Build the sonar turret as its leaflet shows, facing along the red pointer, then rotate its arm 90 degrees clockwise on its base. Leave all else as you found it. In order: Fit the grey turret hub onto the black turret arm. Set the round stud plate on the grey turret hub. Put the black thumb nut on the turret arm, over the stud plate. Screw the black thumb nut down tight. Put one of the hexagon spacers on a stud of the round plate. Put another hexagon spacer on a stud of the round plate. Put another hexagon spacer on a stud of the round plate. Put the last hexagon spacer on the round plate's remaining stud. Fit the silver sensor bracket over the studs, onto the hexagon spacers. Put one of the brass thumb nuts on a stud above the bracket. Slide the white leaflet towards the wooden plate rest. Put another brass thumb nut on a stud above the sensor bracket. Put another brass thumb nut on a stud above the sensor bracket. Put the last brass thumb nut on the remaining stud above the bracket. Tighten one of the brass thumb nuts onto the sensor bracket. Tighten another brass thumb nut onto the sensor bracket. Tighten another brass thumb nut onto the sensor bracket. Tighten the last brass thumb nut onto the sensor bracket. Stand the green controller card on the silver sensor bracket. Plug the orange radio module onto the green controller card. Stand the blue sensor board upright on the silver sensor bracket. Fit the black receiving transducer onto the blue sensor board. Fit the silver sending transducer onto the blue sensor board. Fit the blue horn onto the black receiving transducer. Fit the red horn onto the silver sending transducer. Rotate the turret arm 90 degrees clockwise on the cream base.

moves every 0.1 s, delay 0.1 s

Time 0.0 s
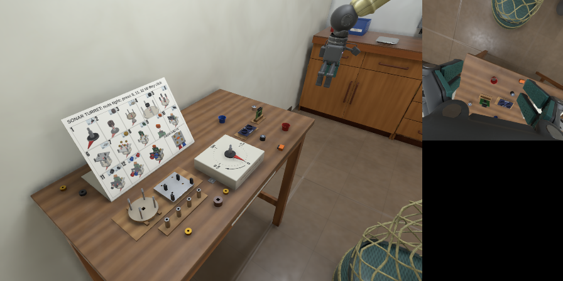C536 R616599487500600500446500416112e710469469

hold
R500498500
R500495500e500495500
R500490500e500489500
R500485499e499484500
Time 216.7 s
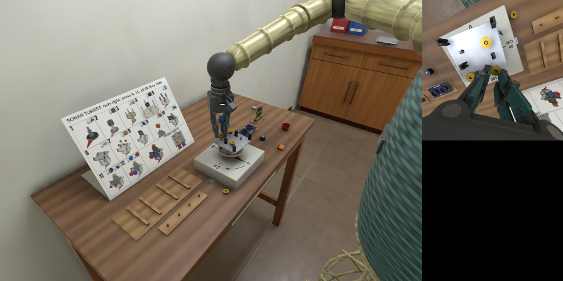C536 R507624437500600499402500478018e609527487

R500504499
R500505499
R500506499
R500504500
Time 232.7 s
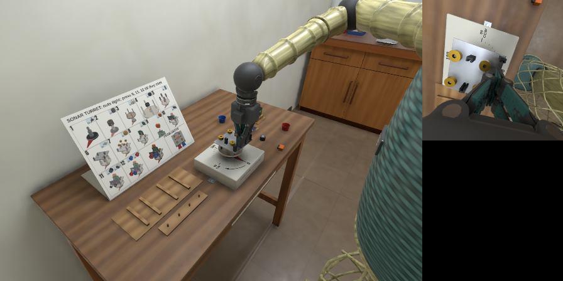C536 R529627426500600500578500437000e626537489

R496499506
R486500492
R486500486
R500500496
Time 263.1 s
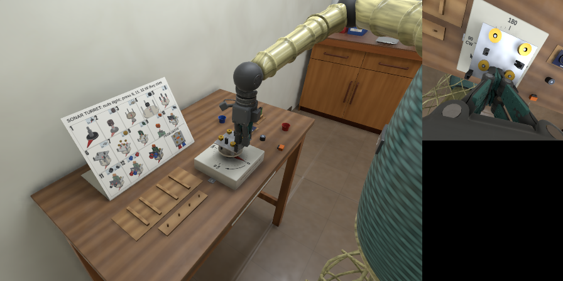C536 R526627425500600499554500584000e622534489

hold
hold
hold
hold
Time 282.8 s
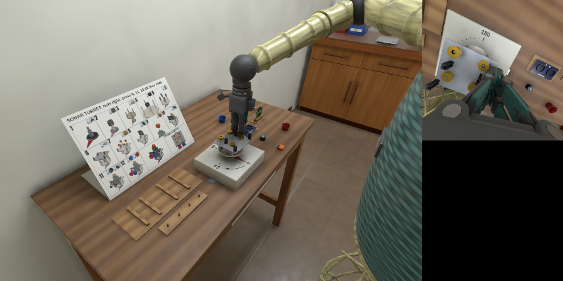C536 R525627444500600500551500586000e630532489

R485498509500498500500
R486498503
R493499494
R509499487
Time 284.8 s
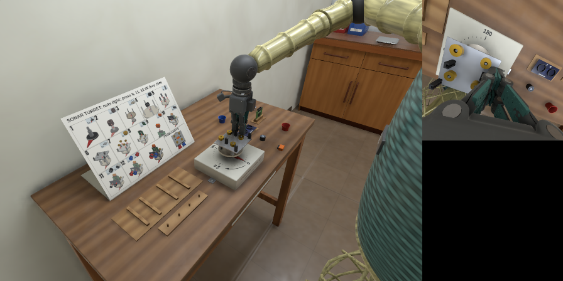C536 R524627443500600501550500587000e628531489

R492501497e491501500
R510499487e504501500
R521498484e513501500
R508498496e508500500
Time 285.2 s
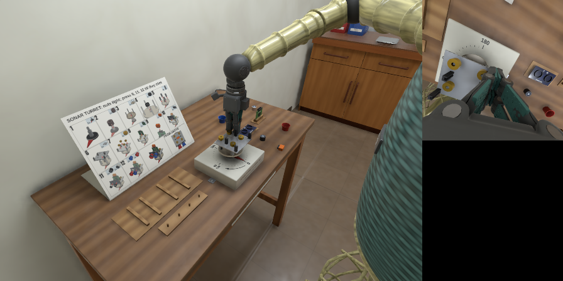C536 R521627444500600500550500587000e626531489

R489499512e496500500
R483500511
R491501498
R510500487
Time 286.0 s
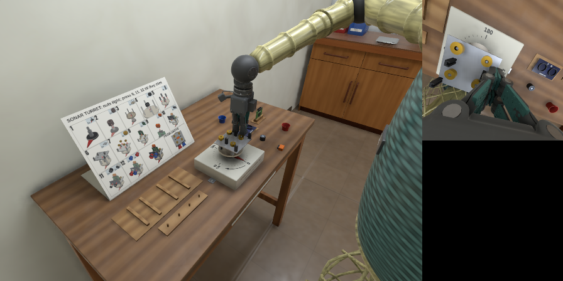C536 R526627442500600500550500587000e629530489

R496501503
hold
R500499499
hold
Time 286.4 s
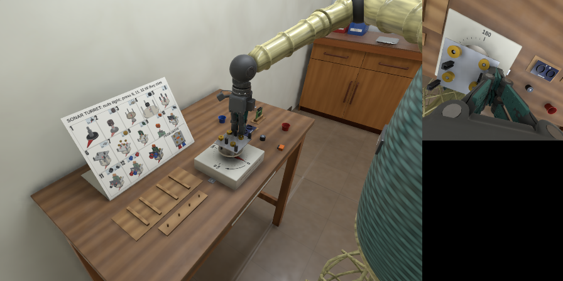C536 R525627443500600500550500587000e629530489

hold
hold
R500491500
R498482499500499500500
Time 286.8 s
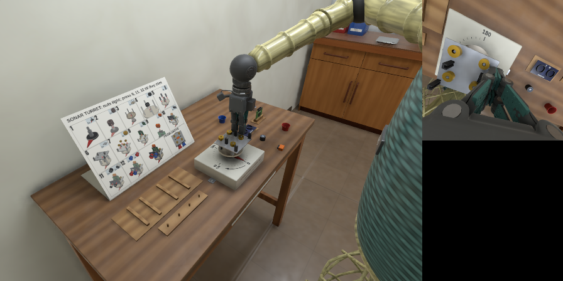C536 R525627443500600500550500587000e629530489

R491475497500493500500e496492500
R483474496500485500500e486492499
R473486496500477499500e476494500
R469501496500473499500
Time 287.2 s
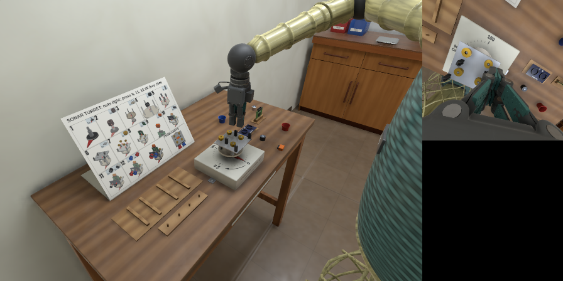C536 R521618443500600500540500592000e627527489

R478511497500481500500
R490513499500491500500
R498508500
hold
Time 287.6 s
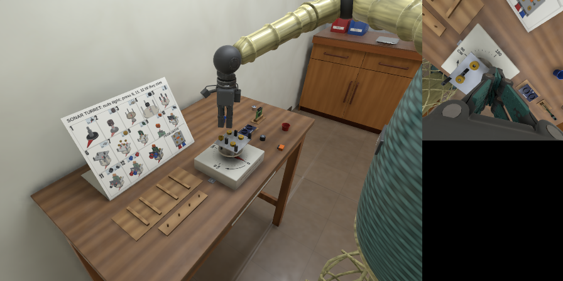C536 R512620442501600500513500599000e617527488

R500500499
hold
R500500499500500501526
hold
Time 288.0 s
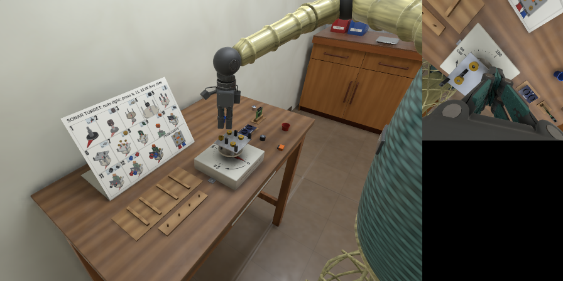C536 R512621442501600500513500599000e616528488

R501500500500500500500
hold
R499500499
R499504499
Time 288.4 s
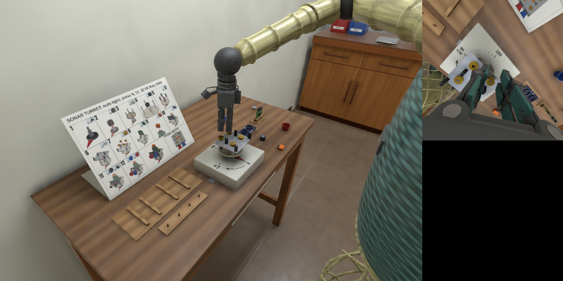C536 R512621442500600500513500599026e617528488

R500509499
R500512500
R500511500
R500506499
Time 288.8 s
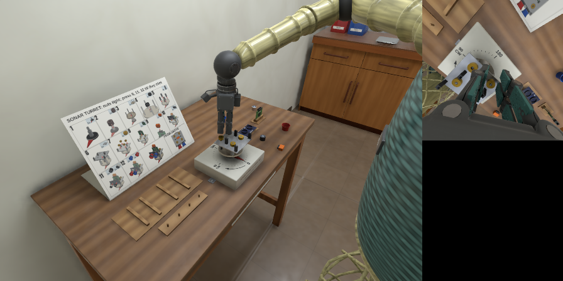C536 R512624442500600500513500599026e616529488

hold
hold
hold
R500500500500500500474
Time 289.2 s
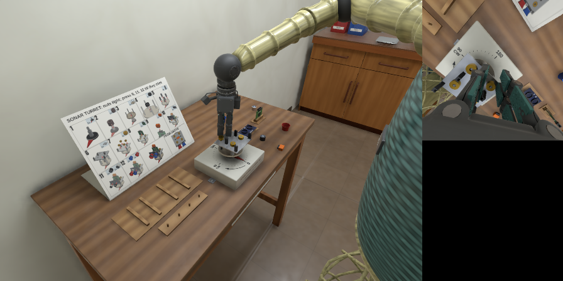C536 R512626442500600500513500599026e616529488

hold
hold
hold
R500500499500501500500
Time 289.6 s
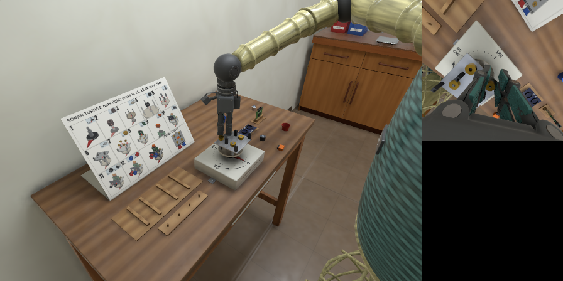C536 R512626442500600500513500599019e616529488

R500499500500505500500
R500499501500510500500
R500499501500513500500
R500499501500512500500
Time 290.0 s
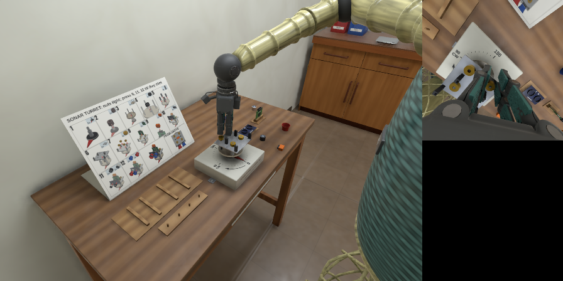C536 R512626442500600500525500597019e616529488

R500499501500509500500
R500499500500507500500
R500499500500505500500
R500499500500504500500
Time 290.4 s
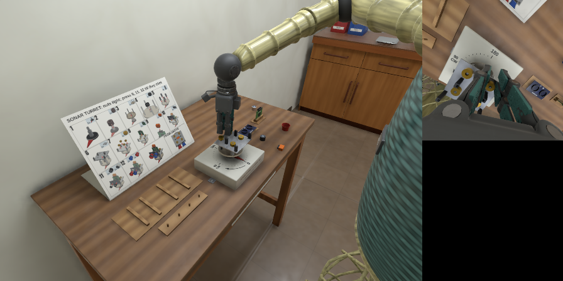C536 R512626443500600500535500594019e616529488

R500499500500505500500e503504501
R500499500500505500500
R501499500500508500500
R501499501500511500500
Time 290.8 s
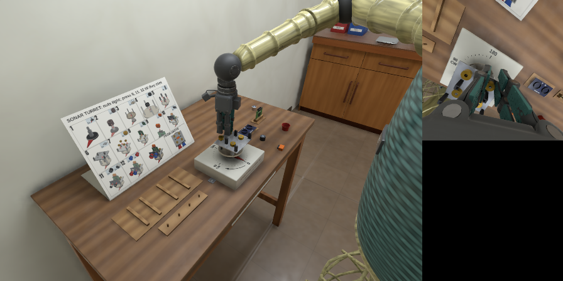C536 R512626443500600500541500591018e617531489

R501499501500512500500
R501499501500512500500
R501499501500513500500
R501499501500512500500
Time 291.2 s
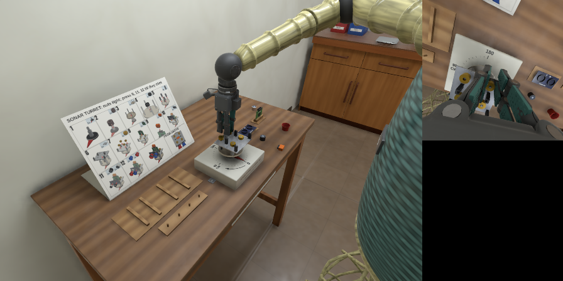C536 R513626444499600500556501583018e618531489

R501499500500509500500
R500499500500507499500
R500499500500505499500
R500499500500505500500
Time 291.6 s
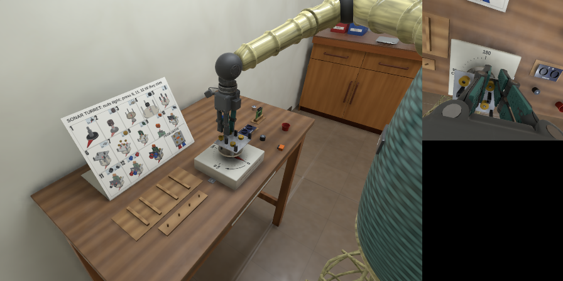C536 R513626444500600499566500575018e618531489

R500500499500499500500
hold
R500500499500498500500
hold
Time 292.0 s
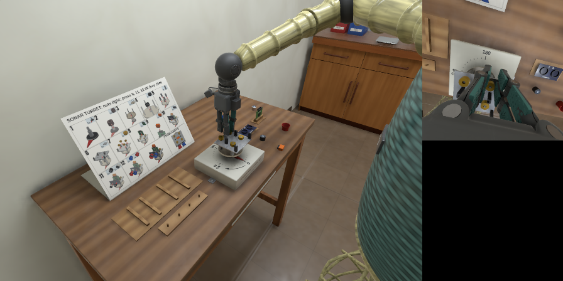C536 R513626444500600500566500575018e618531489

hold
R500500499500499500514
R500500499500499500508
hold
hold
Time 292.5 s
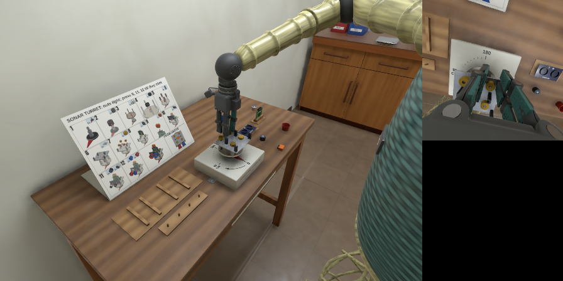C536 R513626444500600500565500576026e618531489

R500494500
R500485500
R498479499500493500500
R496477497500479500500
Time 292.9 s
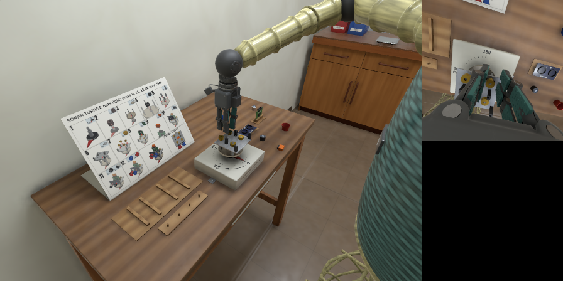C536 R513622444500600499564501576026e619529489

R495483495500466500500e495493499
R493494495501456500500e492499499
R493503495501450500500
R493505495500448500500
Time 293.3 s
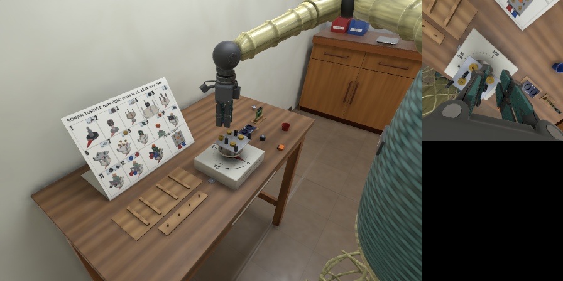C536 R511617442500600500515500599026e617526488

R493505494500448500500
R493505494500450500500e490501499
R493504495500455500500e491503499
R495504497500463500500
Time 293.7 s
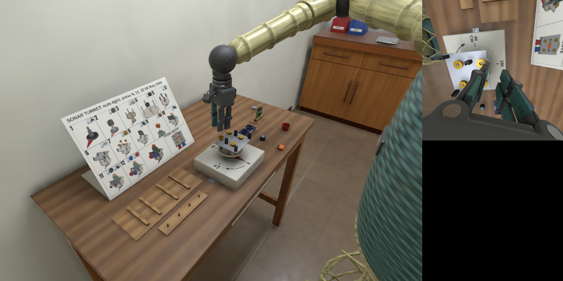C536 R507620440500600500437500578026e612526488

R496503497500472500500
R497502497500480500500
R498501498500487500500
R499501498500491500500
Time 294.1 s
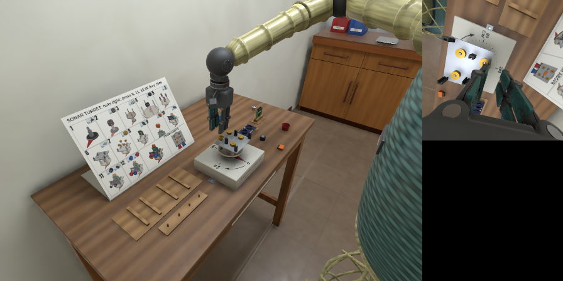C536 R506621439500600500415500553026e609525488

R499500499500494500500
R499500499500496500500
R499500500500497500500
R500500499500497500500
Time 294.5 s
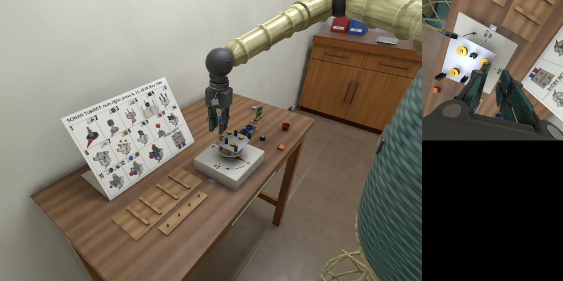C536 R506621439500600500412500547026e609525487

R500499499
hold
hold
hold
R500500500500500500474
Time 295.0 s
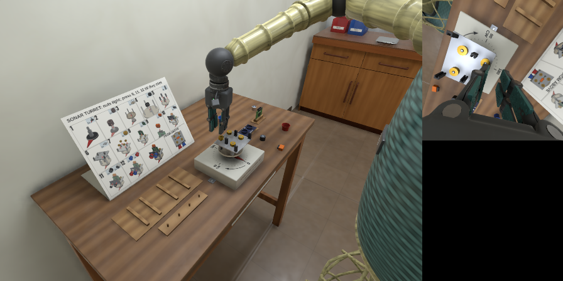C536 R506621439500600500411500545026e609525487

hold
hold
hold
R500503499
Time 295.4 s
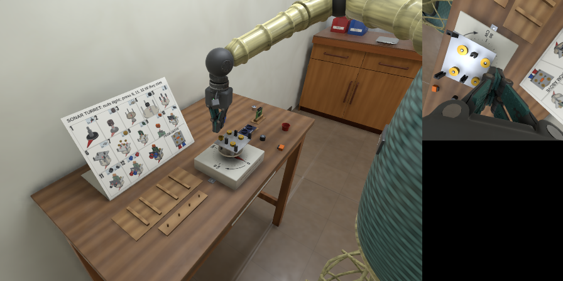C536 R506621439500600500411500545000e609525488

R500509500501501500500
R500513500
R500513500500501500500e499510500
R497509495
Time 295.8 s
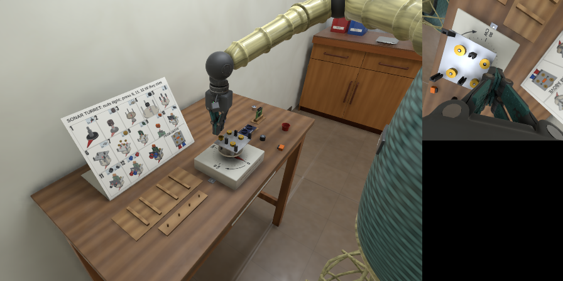C536 R506624439500600501411500546000e608526487

R491504488
R491500485
R500500488
R510500501
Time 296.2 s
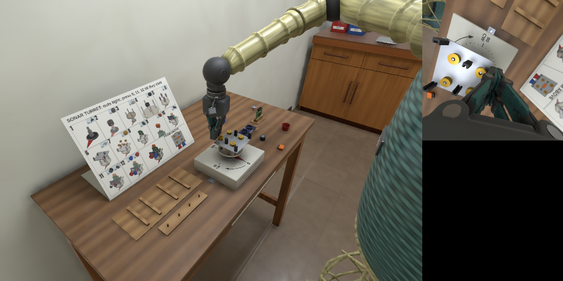C536 R503627435500600500411500546000e604528487

R515499518
R510499515
R493499495
R487499482
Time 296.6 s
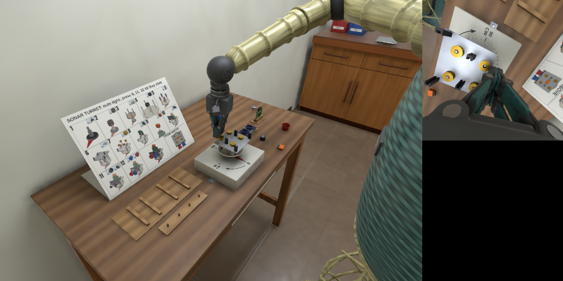C536 R506627439500600500412500547000e606528487

R495499484
R508499499
R516499518e522502504
R511500517e516502503
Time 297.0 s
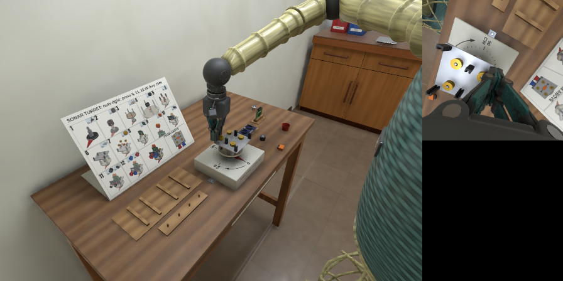C536 R504627435500600501411499546000e605527487

R495501497e490502498
R488500483e482501497
R495499484e490500498
R507500498e509500502
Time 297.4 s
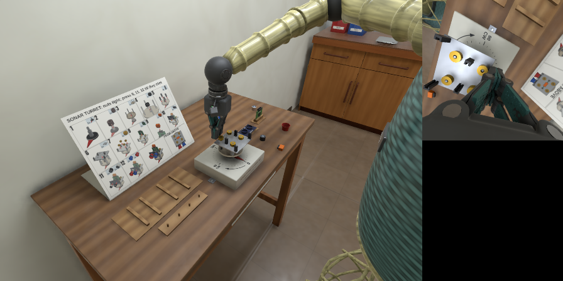C536 R504627436500600500411500546000e605528487

R515499518e522499504
R510500517e513501502
R494499496e490502498
R487499482e481501497
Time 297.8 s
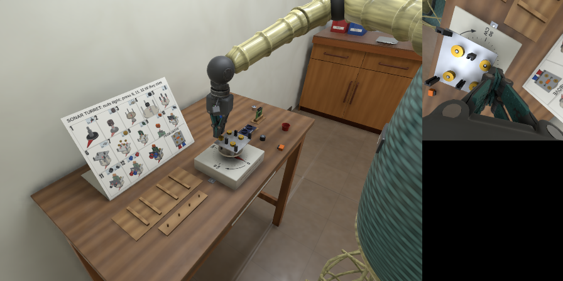C536 R507627439499600500412499547000e609528488

R495500483
R507499498
R516500517
R511499518
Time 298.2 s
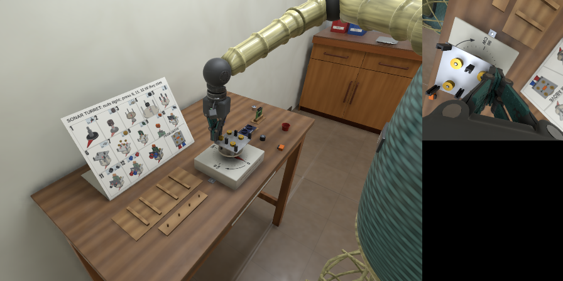C536 R504627434500600501411500546000e605528487

R495499497
R487498482
R494499482
R506499497
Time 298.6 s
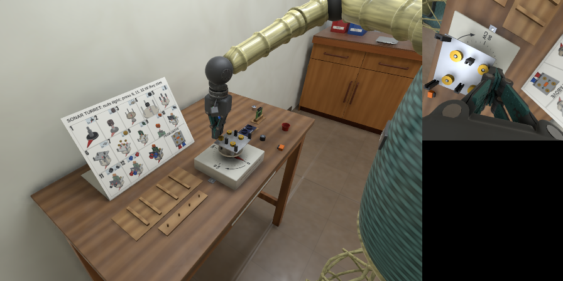C536 R504627436500600500411500547000e604528487

R514499516e523502504
R511500518
R495500499
R488500483
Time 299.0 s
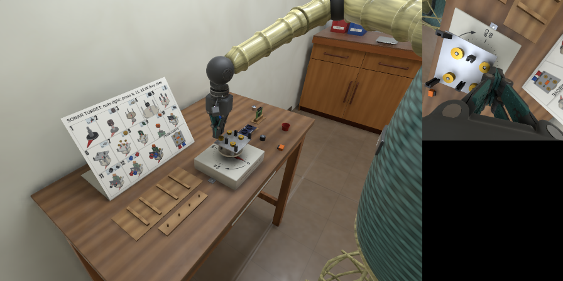C536 R506627439499600500412499547000e607528487

R494500482
R506499496
R514498516
R512499517
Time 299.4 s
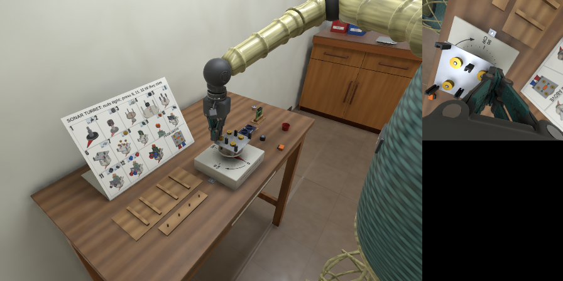C536 R504627435500600501411499546000e607528487

R497501500e493502499
R489501484e482503497
R495500483e493502499
R506498496
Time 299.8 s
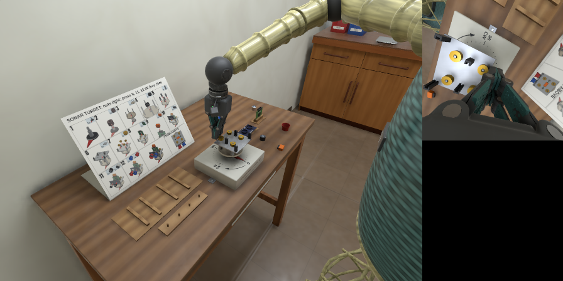C536 R504627436500600500411500547000e604528487

R513498514
R510498516
R497500501
R490501487
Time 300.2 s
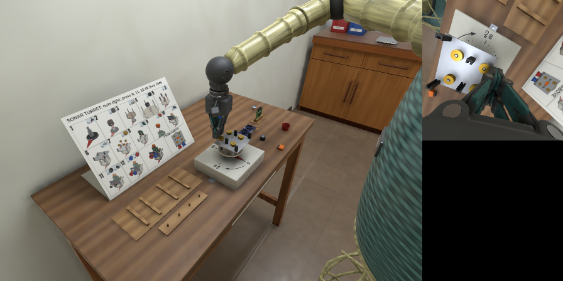C536 R506627438500600501411499546000e608528488

R495500485
R506499497
R513499514e523503504
R514499520
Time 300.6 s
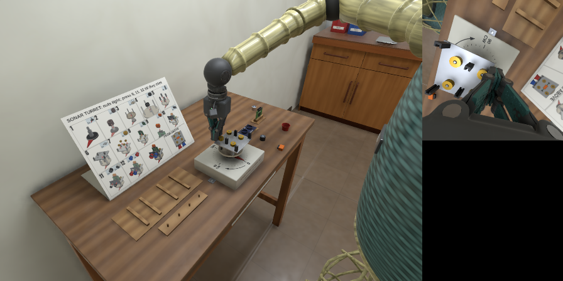C536 R504627435500600501411500546000e605528487

R505499514
R498499503
R494499495
hold
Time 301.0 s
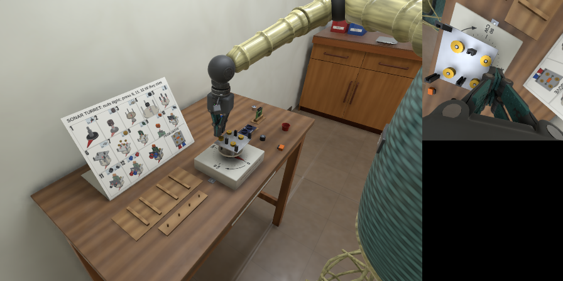C536 R507627441500600500411500546000e609528488

R498499496
hold
hold
R501501501
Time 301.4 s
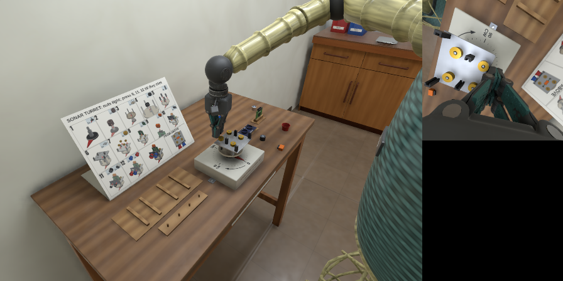C536 R506627439500600500411500546000e608528487

hold
hold
hold
R493500491500499500500
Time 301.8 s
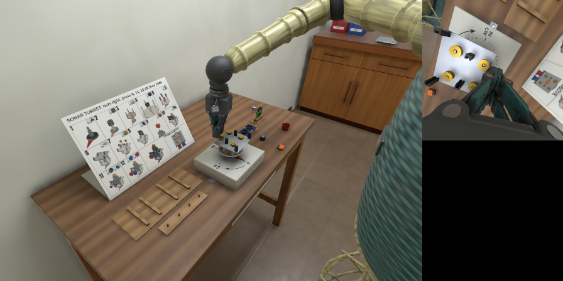C536 R506627439500600500411500546000e608528487

R488500483500498500500
R494500483
R505500491
R513499509
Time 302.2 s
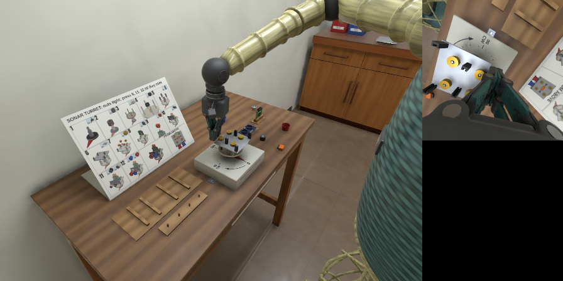C536 R503627434500600500411500545000e603528487

R513500521
R503500508e507502502
R488499487
R490499482
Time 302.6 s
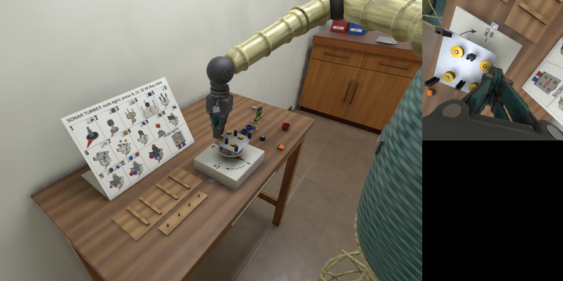C536 R506627438499600500411500545000e607528487

R501500490
R512499508
R514499521
R503499509
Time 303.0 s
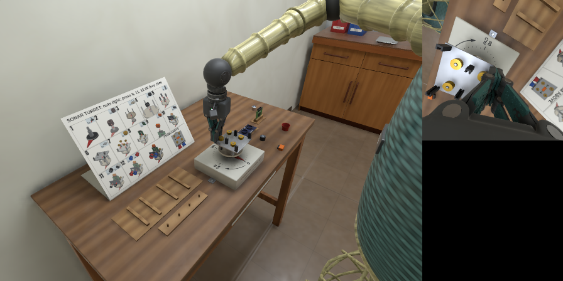C536 R504627435500600501411499545000e605528487

R489499488
R490499482
R501500490
R512499508e519503504
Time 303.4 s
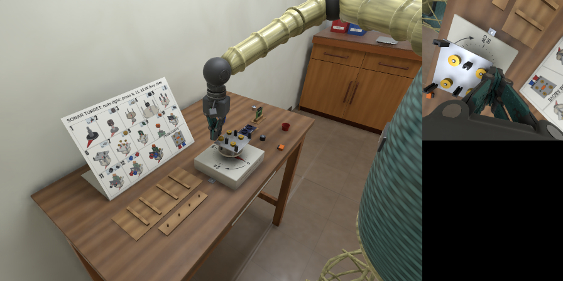C536 R503627435500600500411500545000e603527487

R514499521
R503500509
R488499487
R489499481
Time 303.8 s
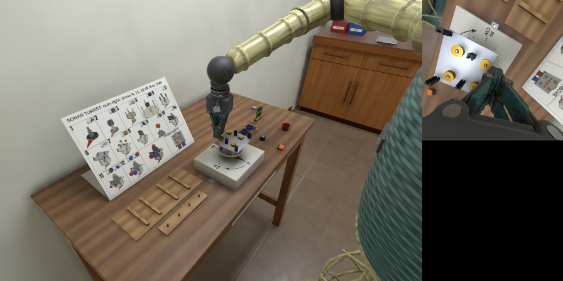C536 R505627438499600500411500545000e604528487

R500499489
R512499508
R515499521
R503500510
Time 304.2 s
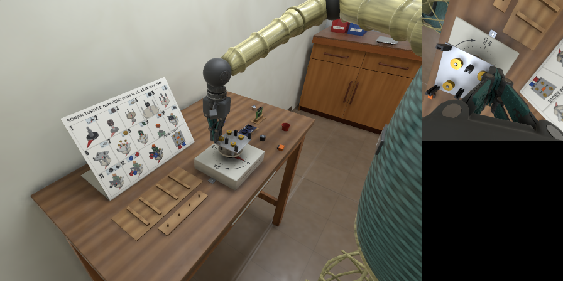C536 R505627437499600501411499545000e608527487

R489500488e483503497
R489500481
R500500488
R510498506
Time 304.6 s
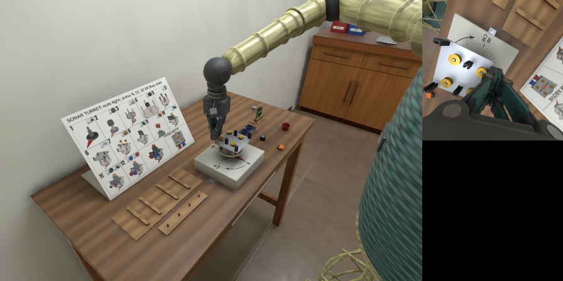C536 R504627435500600500411500545000e603528487

R514499520
R504501510
R490501489
R490500482
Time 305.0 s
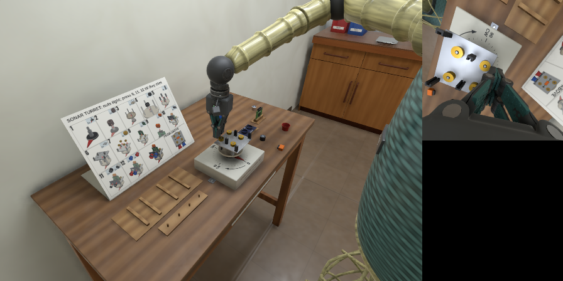C536 R505627438499600500411500545000e604528487

R500499488
R510499505e519503504
R514499519
R504500511
